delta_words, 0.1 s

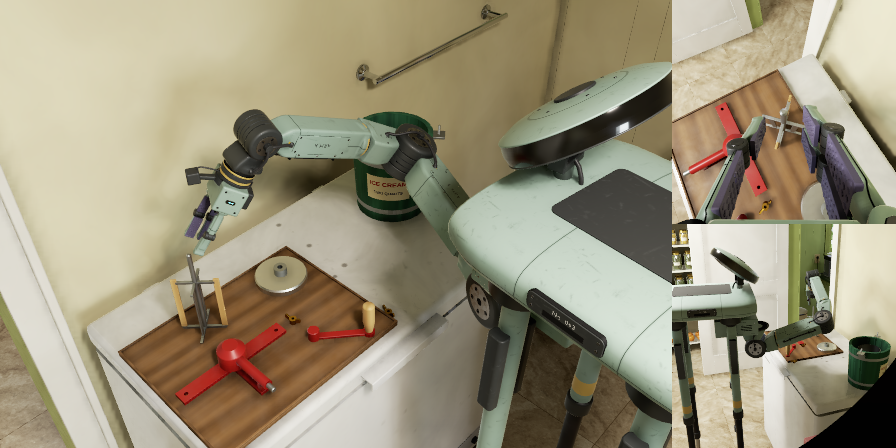R -296 819 1001, -54 83 -14, -26 0 97, 39. Base. Camera 1067, -3 62 78, 100 4 0

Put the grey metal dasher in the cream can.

R left 8 down 17 near 2 B500500500
